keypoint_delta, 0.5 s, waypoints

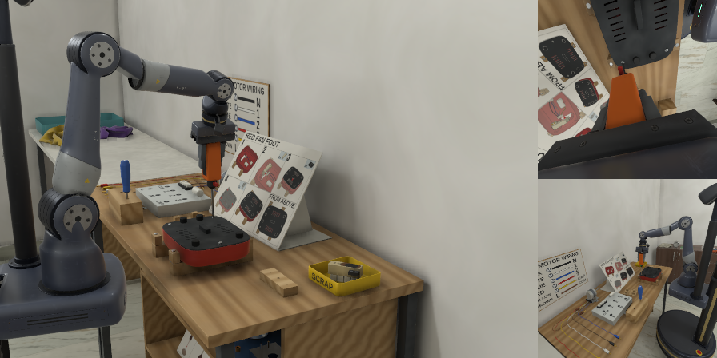R -162 375 1611, -13 97 22, -87 0 -50, 42. Base. Camera 617, 0 25 97, 100 0 0

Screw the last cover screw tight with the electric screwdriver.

R491476496483494511501494520 B500500500
